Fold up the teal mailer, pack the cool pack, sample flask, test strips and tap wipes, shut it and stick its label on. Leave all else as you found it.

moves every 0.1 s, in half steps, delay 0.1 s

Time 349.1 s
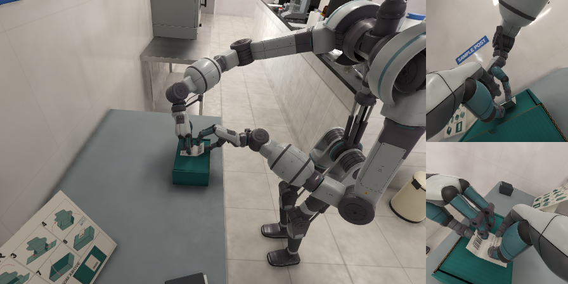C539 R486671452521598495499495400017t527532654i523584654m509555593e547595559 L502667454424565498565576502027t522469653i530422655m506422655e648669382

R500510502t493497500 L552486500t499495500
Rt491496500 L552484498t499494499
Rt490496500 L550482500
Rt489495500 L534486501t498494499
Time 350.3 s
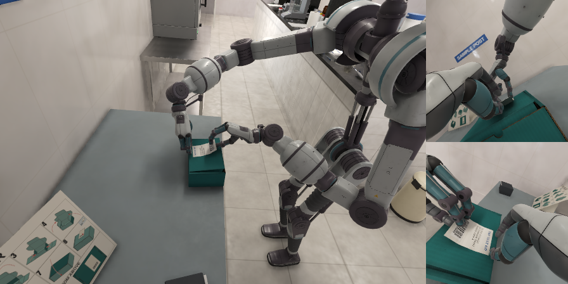C539 R486671452521598495498495400017t521532653i523584654m509555593e547595559 L515663454428569499569572502019t521461653i530422655m506422655e657668378

hold
hold
Lt500500501
R498514502498498500500 L502506500
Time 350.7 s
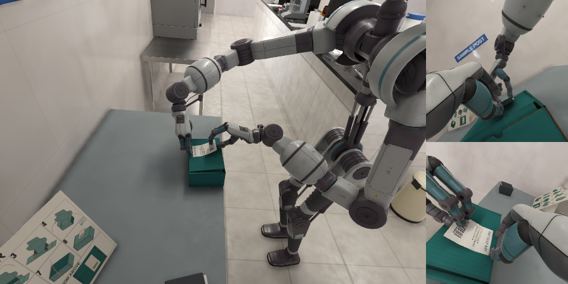C539 R486671452521598495498495400017t521532653i523584654m509555593e547595559 L515663454428569499569572502021t521463653i530422655m506422655e657668378

R498512494498490500500 L530524501500496500500t501499500
R498512486498482500500 L560546504
R500510486498484500500 L578558506500494498500
L576558506500494500500
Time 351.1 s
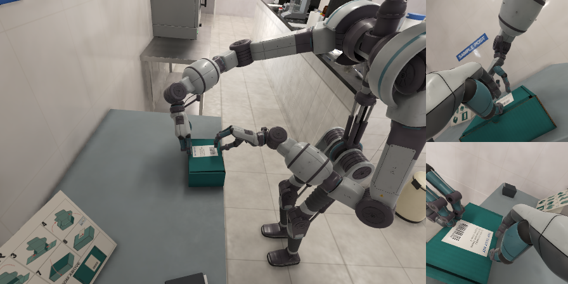C539 R486671451521598497506495400022t521527654i523584654m509555593e545595556 L523669455428569497569572503018t522461653i530422655m506422655e663667378

Rt496502499 L562554506
R502512500t497504499 L542548503500496500500
R514512500t498505499 L512538500
R530512501t498506499 L488530500
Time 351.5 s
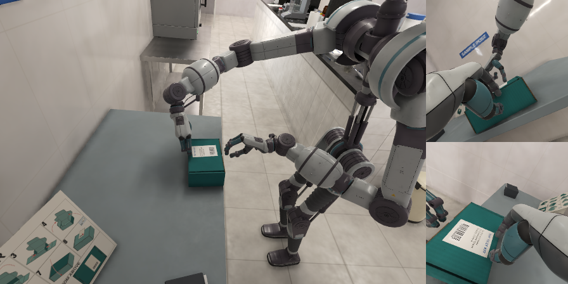C539 R486671450521598497507496400023t520526654i523584654m509555593e545595554 L535680455428569495569572506019t522462653i530422655m506422655e676665379

R542512501t499507499e515504530 L478520499
R548512502t503508500e517504531 L482516499
R548512504t506506500e519506531
R552512502t513506501e519510529
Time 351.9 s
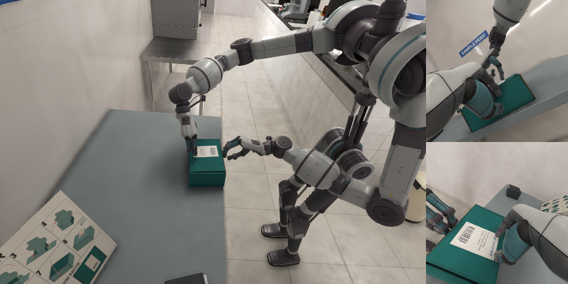C539 R493671451520598498508496400019t506530652i523584654m509555593e547594559 L532683455427569494568573506019t522462653i530422655m506423654e675666380

R548512504t514503501e519508531
R544512505t511500501e519508529
R544510505t509497501e519506527
R546510505t507496501e519506525 Lm499499500
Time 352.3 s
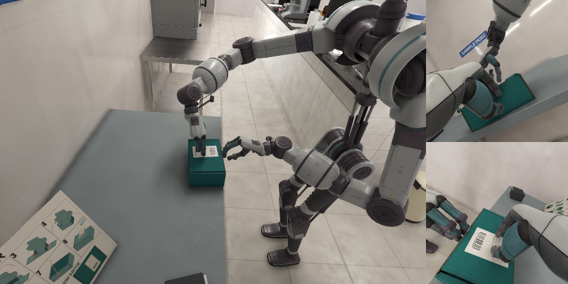C539 R502671451520598497508495400012t522538652i523584654m509555593e550594565 L532683455427568494568573506019t522462653i530422655m506422654e674666380

R546510505t505494501e519506525
R544510505t503494501e517504525
R544510503t501494501e517504523 L494506498m500498501
R540506503t499495501e515502521
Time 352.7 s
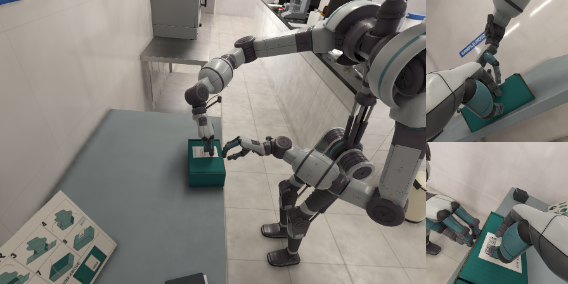C539 R511671452521598497508495400016t526533653i523584654m509555593e553594570 L532683455427569494568573506019t522462653i530422655m505422654e674666380

R526504503t498496501
Rt498497501
Rt498498501
hold
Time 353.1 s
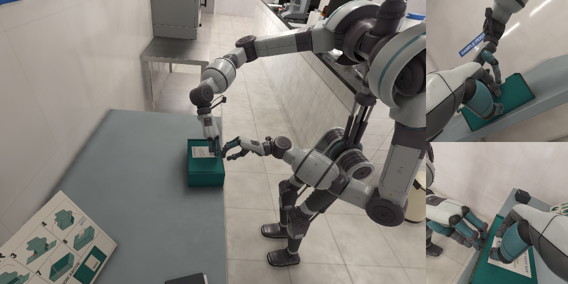C539 R516672452521598497508495400019t523530654i523584654m509555593e555594573 L531683455428569494569573506020t522462653i530422655m505421655e674666380

R496502502t498502500 Lm500500501
R480484501t498507499i500497500
R458468499t498510499i500493500 Lm501501500
R438472494t500512499i501490500
R428490494t500504500i501490501e473496461
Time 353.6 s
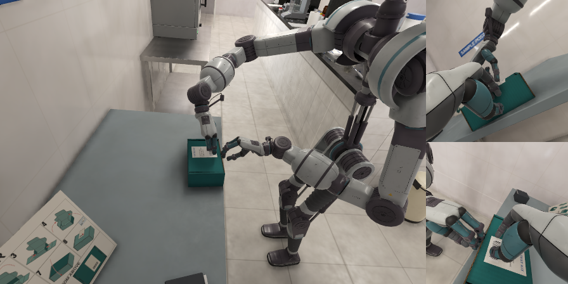C539 R512668452521598496508495400011t521536653i523581655m509555593e553593572 L531683455428569494569572506020t522462653i530422655m506421655e674666380

R426502494t500503500i500496500e473498457
R428500494t500499500e475498457
R444506496t500507498i501493498m500500498e481502463
R462514497t500501500i500499500m500500499 Lm499500499
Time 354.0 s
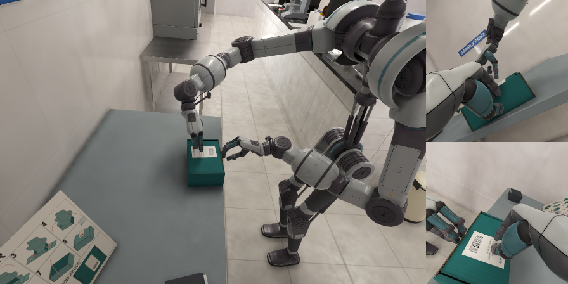C539 R497667451522597496508494400002t522542653i524573655m509555593e548593563 L531683455428569494569572506019t522462653i530422655m506422655e674666380

R480520499t500501500
R490522500t501508498i501493498m500500498
R496520500t500499500i500500501m500500501
R500518500t500501500i500499500m500500501 Lm500500501
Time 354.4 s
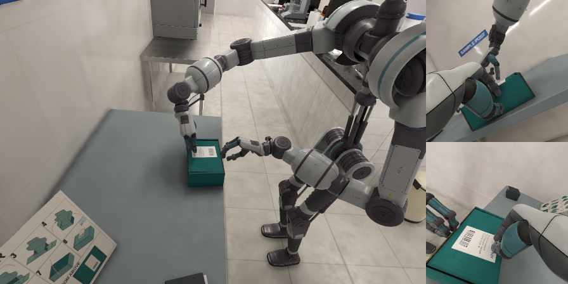C539 R491670451522598496508494400000t522546652i525569654m509555592e546595559 L531683455428569495569572506019t522462653i530422655m505422654e674666380

R518510501t499497501i499504501
R538506503t500498501
R552506504
R552506506t501497501e517498535
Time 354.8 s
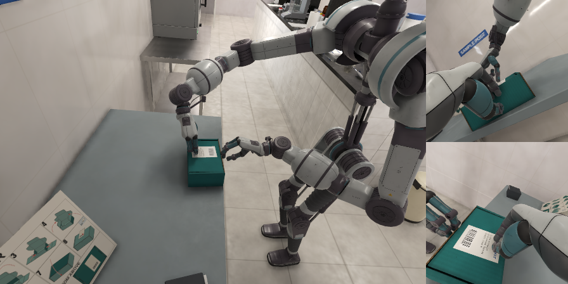C539 R494671451521598496508495400000t521547652i524571655m509555592e548595560 L531684455428569495569572506019t522462653i530422655m505422655e674666380

R552506506t501497501e515496533
R550506506e517498531
R552504504t501497501e519502529
R552504504t501497502e519502527
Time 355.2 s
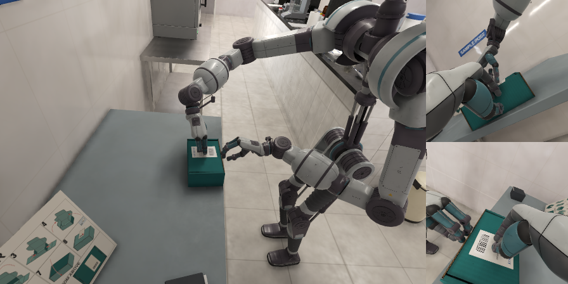C539 R504672452521598497508495400000t521546653i524571655m509555592e551595567 L531684455428569495569572506019t522462653i530422655m505422655e674666380

R550504506e519500527
R546500507e517498527 L504498500
R525480517t502498500e513490528 L522480503
R501456528e509478528 L542460503
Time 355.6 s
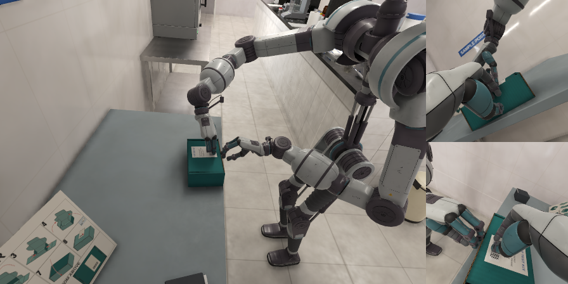C539 R514672453521598497508495400000t521543654i524571655m509555592e554594572 L531683455428569495569572506019t522462653i530422655m505422655e674666380

R485438536t500501499e507468528 L552444504
R487442534t499502499e507470524 L550450504
R493468522 L532472503
L510490500
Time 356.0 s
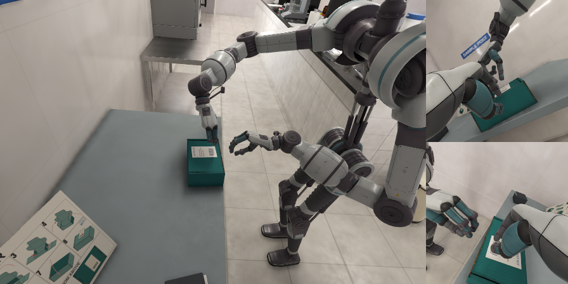C539 R513661459521598496508494400000t522544653i524571655m509555592e556589578 L541674456428569495569572506019t522462653i530422655m505422655e681664379

hold
hold
R500498500
hold
